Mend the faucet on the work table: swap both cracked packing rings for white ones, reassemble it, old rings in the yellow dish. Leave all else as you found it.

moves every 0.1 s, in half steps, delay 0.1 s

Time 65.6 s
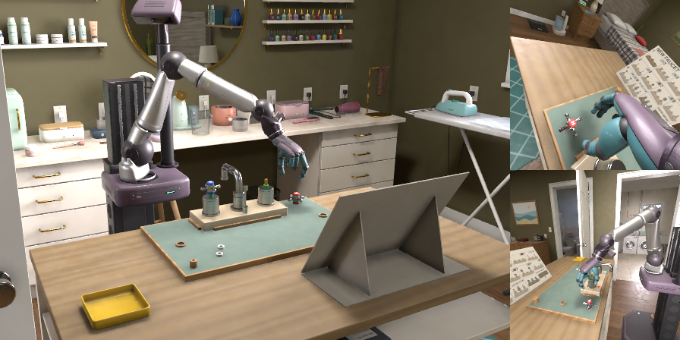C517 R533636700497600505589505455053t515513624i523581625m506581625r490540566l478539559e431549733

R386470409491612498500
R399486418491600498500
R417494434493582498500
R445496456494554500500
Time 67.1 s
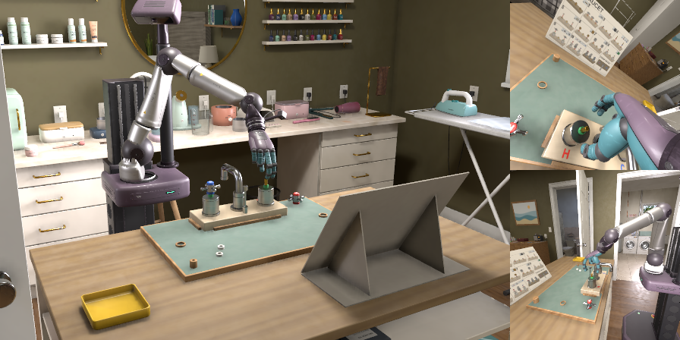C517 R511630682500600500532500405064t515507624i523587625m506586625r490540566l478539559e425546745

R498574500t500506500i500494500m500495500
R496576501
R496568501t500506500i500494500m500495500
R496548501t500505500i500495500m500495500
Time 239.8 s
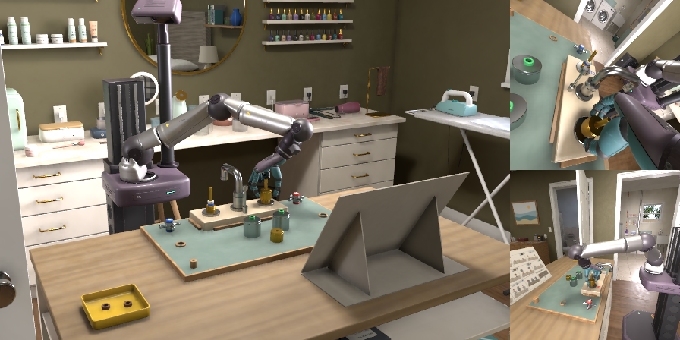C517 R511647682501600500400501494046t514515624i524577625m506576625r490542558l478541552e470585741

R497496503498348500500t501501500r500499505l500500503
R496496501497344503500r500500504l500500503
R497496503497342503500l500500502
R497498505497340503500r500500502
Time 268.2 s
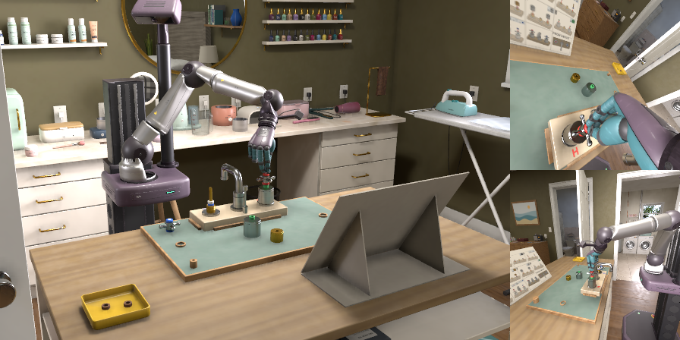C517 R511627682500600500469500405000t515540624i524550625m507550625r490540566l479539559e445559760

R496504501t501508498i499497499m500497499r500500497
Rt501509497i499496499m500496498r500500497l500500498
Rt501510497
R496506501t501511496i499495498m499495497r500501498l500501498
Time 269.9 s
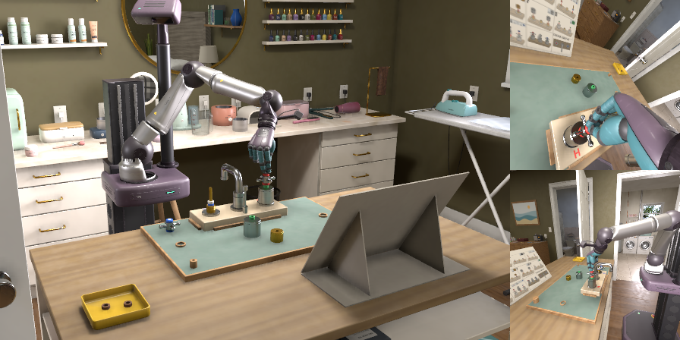C517 R512628682502600499470500405000t516543623i525548625m508548624r490542558l478541553e445559760

R499484494500496500500t501517492i496494496m498494496r500500501l501499501
R499462488500488500500t500507497i498499498m498499498l501499503
R503456462500460500500t499486501i501515501m499514501r500498506l501497504
R506462433498426500500t499472501i501523501m500524501r500499504l500499505
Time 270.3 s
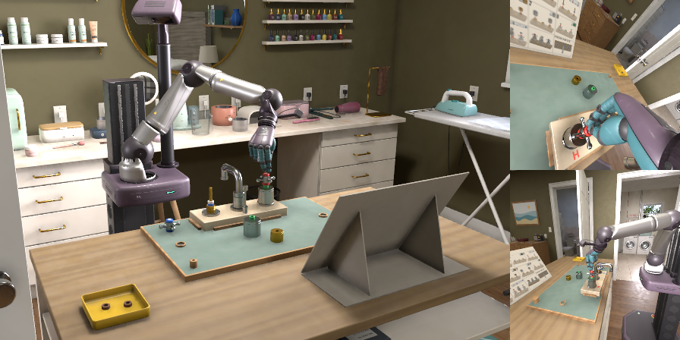C517 R512625681502600499472500404000t515543623i524551625m507550624r490542559l479540554e444559759

R508480403499398502500i501522501m500521501
R511490388499380502500i499516500m500517501r500500502l500501503
R512496385498378500500r500500502
R511496390498380499500i499504500l501500501
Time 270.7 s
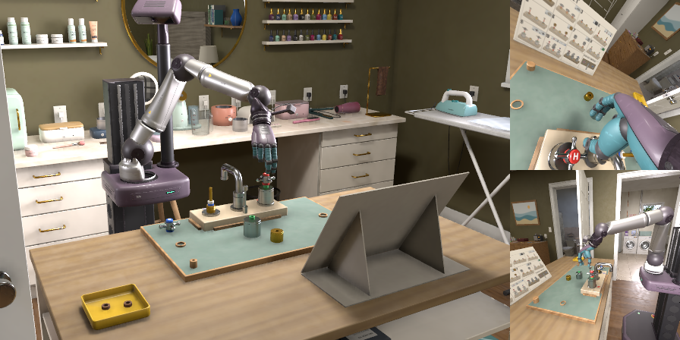C517 R514622668500600501522501402043t515517624i524575626m507575625r490541563l478540559e437552750

R510494394495386497500r500500502
R511492396495388497500
R510492394497390497500r500499501
R511498390497384497500
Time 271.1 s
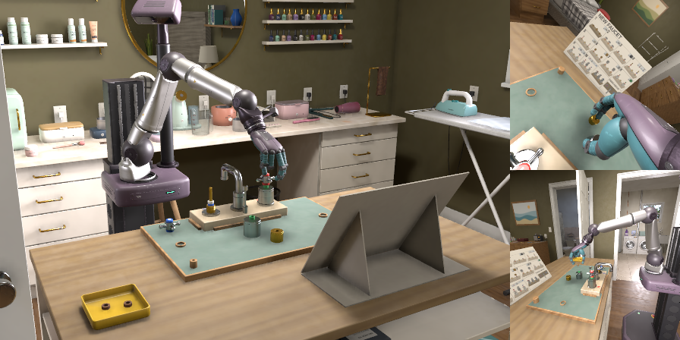C517 R516622652499600501573501431047t515515624i523578626m507577626r490541565l479539559e431549730

R512510384499378496500
R511540382501376496500
R510572386503380495500e537648303
R504608404503400495500
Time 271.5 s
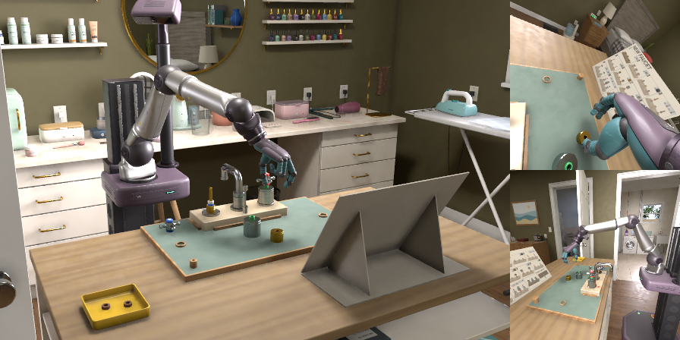C517 R518624638498600499598502478047t515515624i523578626m507577626r490540566l479539559e431558704

R501632430503424495500
R497630457501454496500
R497610478500474498500
R496572491
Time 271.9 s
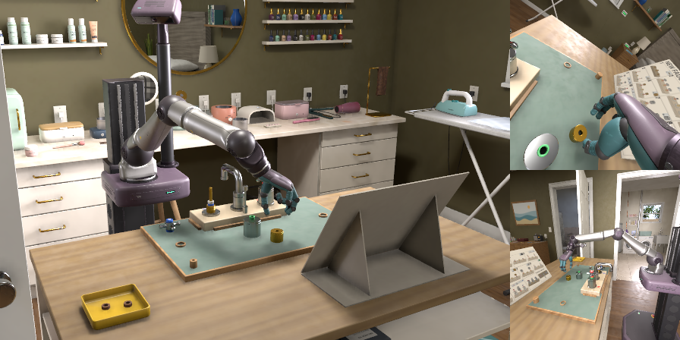C517 R519644624499600500597501525047t515515624i523578626m507577626r490540566l479539559e436579682

hold
hold
hold
hold
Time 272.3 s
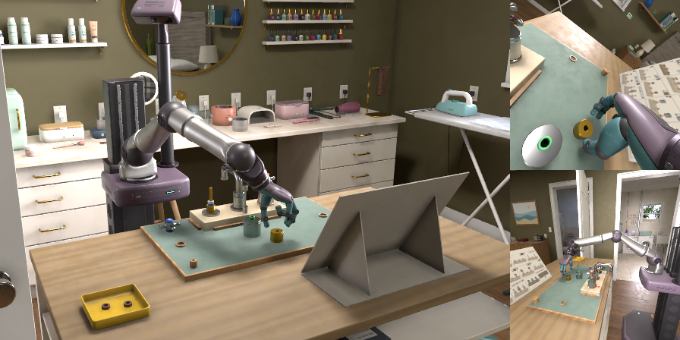C517 R519650624499600500596501528047t515515624i523578626m507577626r490540566l479539559e437583679

hold
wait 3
R499516502
R499532502t500505501i500495500m500494500
R499548504
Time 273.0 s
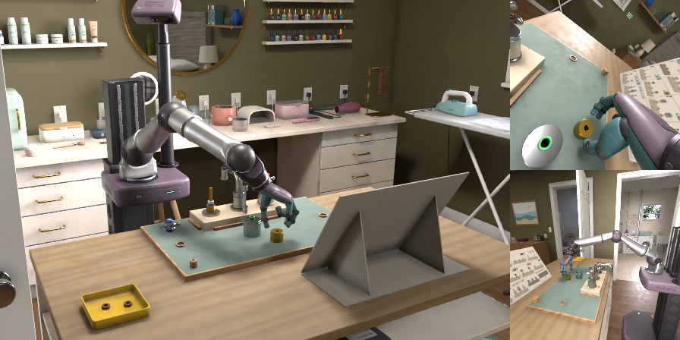C517 R519651624499600500596501528047t515515624i523578626m507577626r490540566l479539559e437584679

R497550503t500505500i500494500m500494500
R497538503t500506500i500494500m500494500
Rt500506500i500494500m500494500
R499508502500500498500t501500500i500494500m500494500
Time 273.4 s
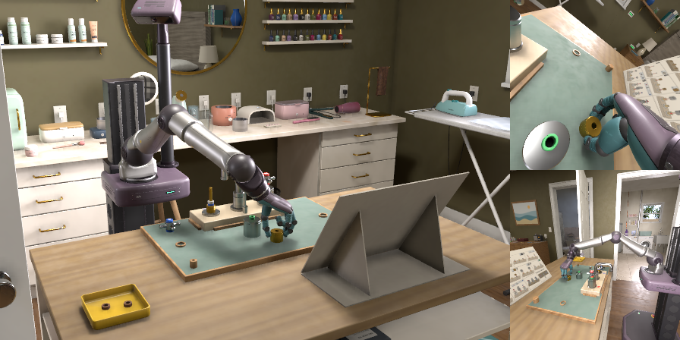C517 R519659624499600500596501528034t514521625i523570626m507570626r490540566l479539559e438585678

Rt501506498i500497499m499497498
Rt502515496i499494498m499494497r500501498l500500498
Rt503524494i499492497m499492496r500500497
Rt503523494i499491498m500491497l500500497
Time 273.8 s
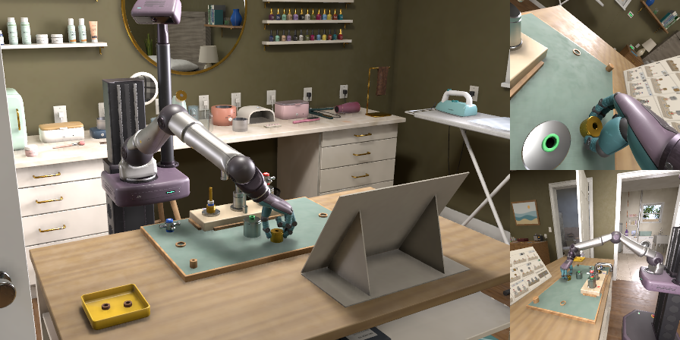C517 R519659624500600500596500528031t514522624i524568625m506568625r490540565l479539558e437585677

Ri499490497m500490497r500500497
Rr500500497l501501498
Rr500500497l501501498
Rr500500497l501501498
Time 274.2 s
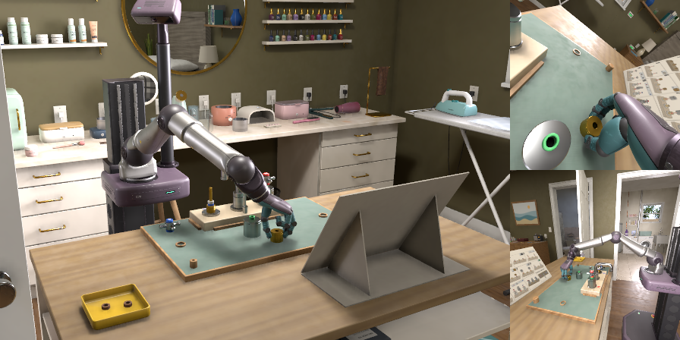C517 R519659624500600500596500528030t515523624i524568625m506568625r490540561l479540556e437585677

hold
R499496502r500501497l500500498
R497474503
R495444503502498500500l500500498
R484398510500492500500
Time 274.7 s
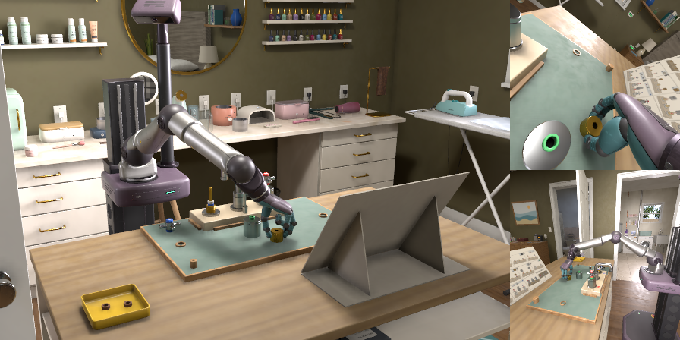C517 R519659624500600500596500528030t515523624i524568625m506568625r491541558l479541553e437585677

R468364521500482500500t502522494r499501499l500501499
R441354538500464500500
R415362555500448500500
R386390572500432500500r500502499e445430528
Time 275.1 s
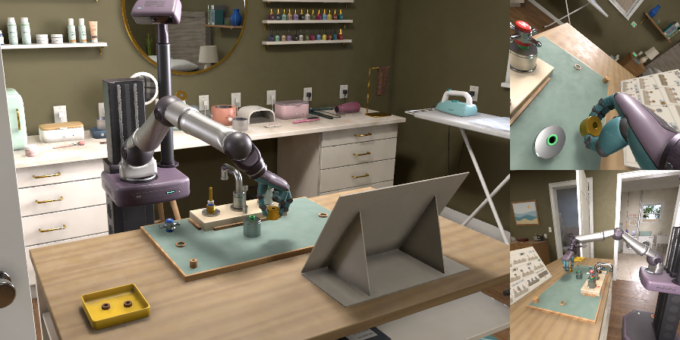C517 R514640627500600500592500538030t515523624i524568625m506568625r490542556l478541551e434579680

R367418587500418500500e438426532
R353450597502410500500e437428537
R347472603502404501500
R345488604502402501500
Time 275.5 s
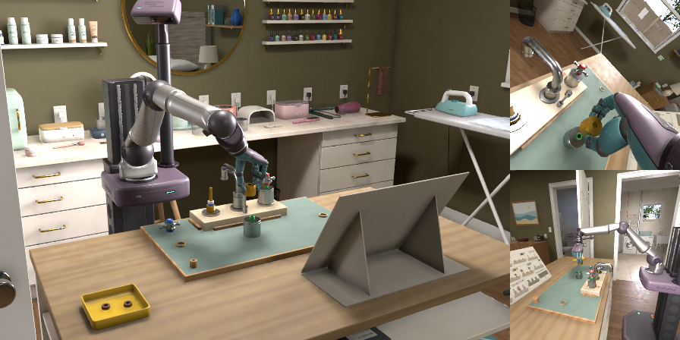C517 R496628640500600499570500572030t515523624i524568625m506568625r490543556l478542551e425568685

R348496601502404501500
R366498590502416501500
R391500573502432501500
R428500549502456501500
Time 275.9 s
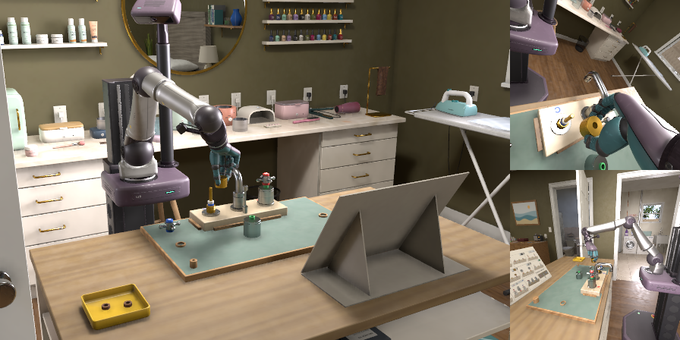C517 R474627654500600499530501595030t515523624i524568625m506568625r490543556l478542551e416558692

hold
hold
hold
R496500501500498500500
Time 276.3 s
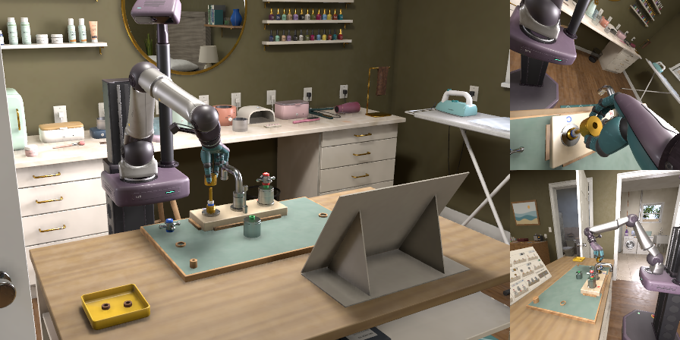C517 R468627658500600500516500599030t515523624i524568625m506568625r490543556l478542551e413554696

hold
hold
Rt501522494
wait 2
R499506502499500496500
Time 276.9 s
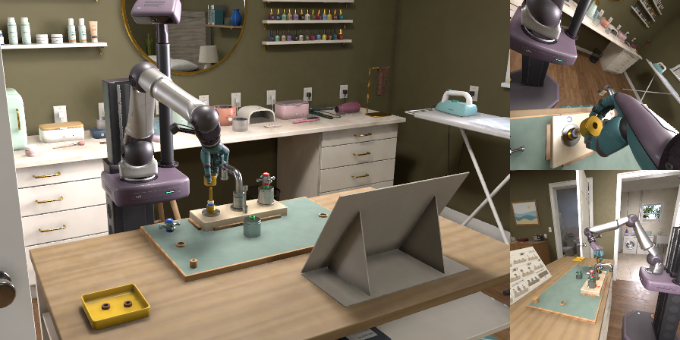C517 R468627658500600500515500599030t515523624i524568625m506568625r490543556l478542551e413555696

R497514503500500494500
R497528503
R497538503
R499540502500500498500
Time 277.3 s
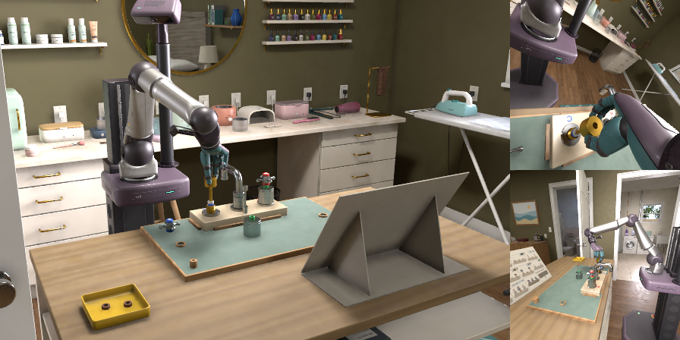C517 R468629658502600500515500599030t514523624i524568625m506568625r490543556l478542551e412554696

R498536500
R498526500
R498522500500498500500
R498520500500492500500
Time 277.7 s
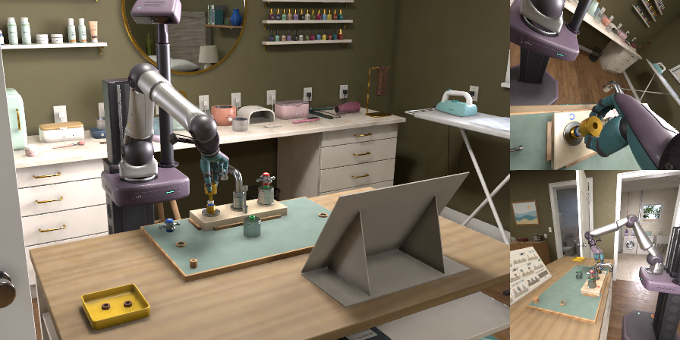C517 R468634658503600500515500599030t514523624i524568625m506568625r490543556l478542551e412555694

R499522502500484500500
R499528502500474500500
R498534500500464500500
R498536500500460500500
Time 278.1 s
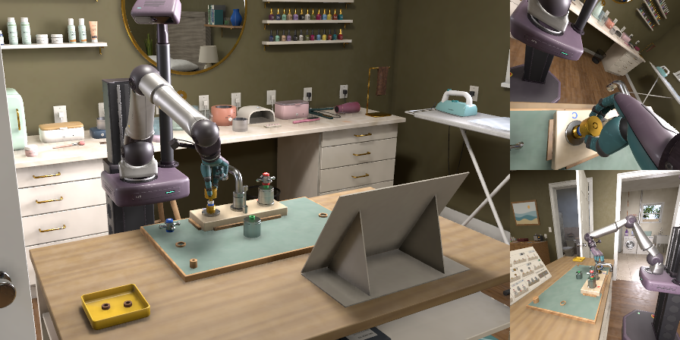C517 R468638659503600500509500600030t514523624i524568625m506568625r490543556l478542551e413557693

R496536501500460500500
R498532500499466502500
R499528502499472502500
R499520502
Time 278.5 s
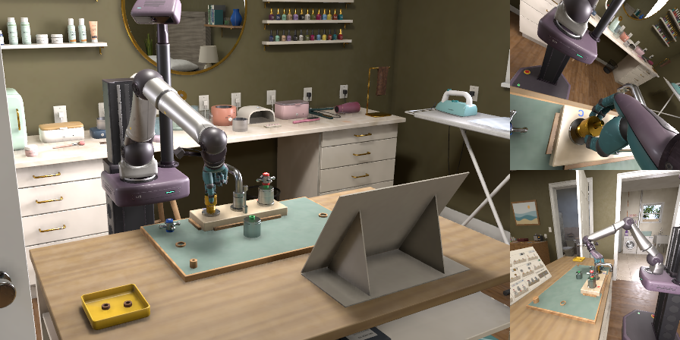C517 R468644658502600501489500599030t514523624i524568625m506568625r490543556l478542551e416560689

hold
hold
hold
hold
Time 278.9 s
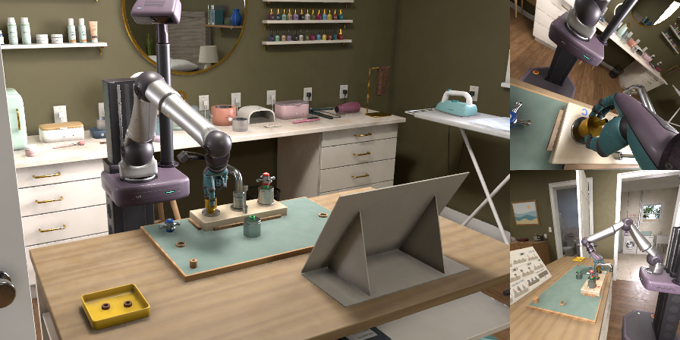C517 R468646658501600500481500598030t515523624i524568625m506567625r490543556l478542551e418561689

R498500500500514502500
R498498500499534502500
R498498500499572502500
R498500500500608502500e463466532
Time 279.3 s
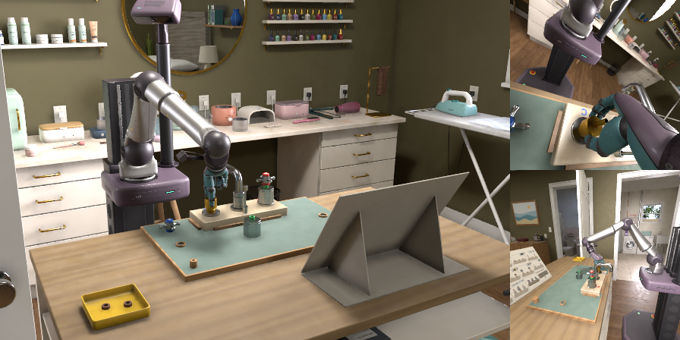C517 R468646658501600500486500599030t514523624i524568625m506568625r490543556l478542551e418561689

R498500500500634500500
R498500500502648500500
R498498500500652500500
R498500500500654498500
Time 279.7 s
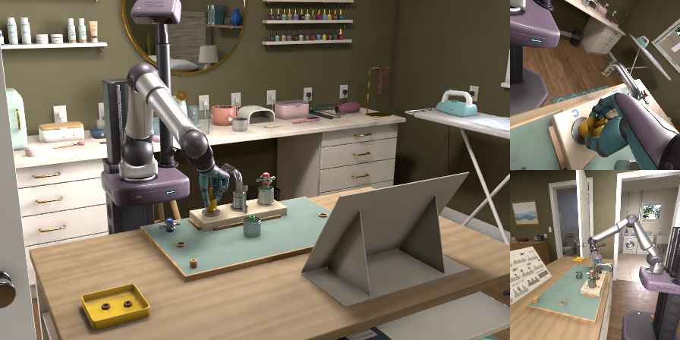C517 R468646658500600500552501585030t514523624i524568625m506568625r490543556l478542551e411555694

R498500500500656498500
R496500501500656498500
R496500501500656498500
R497500503500652498500
